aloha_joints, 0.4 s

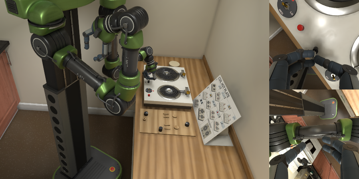R joints -1 61 118 -1 112 1, 303 -214 1597, -47 -1 -88, 88 0 -47, 40, tips 0 -29 145, 12 28 146, -12 28 146. L joints 80 -6 103 33 -93 93, 184 564 966, -12 7 -99, 98 -15 -13, 0, tips 0 8 129, 12 -8 131, -12 -5 130. Torso joints 825. Base. Camera 830 -824 2049, -38 69 -62, 85 52 6
[1.399, -0.103, 1.803, 0.571, -1.630, 1.623, 0.00, 0.000, 0.008, 0.129, 0.012, -0.008, 0.131, -0.012, -0.005, 0.130, -0.021, 1.070, 2.068, -0.014, 1.961, 0.011, 0.32, 0.000, -0.029, 0.145, 0.012, 0.028, 0.146, -0.012, 0.028, 0.146, 0.825, 0.000, 0.000, 0.000]

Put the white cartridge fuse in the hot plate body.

[1.400, -0.105, 1.763, 0.571, -1.592, 1.599, 0.00, 0.000, 0.006, 0.128, 0.012, -0.005, 0.129, -0.012, -0.005, 0.130, -0.021, 1.070, 2.068, -0.013, 1.962, 0.010, 0.32, 0.000, -0.029, 0.145, 0.012, 0.028, 0.146, -0.012, 0.028, 0.146, 0.825, 0.000, 0.000, 0.000]
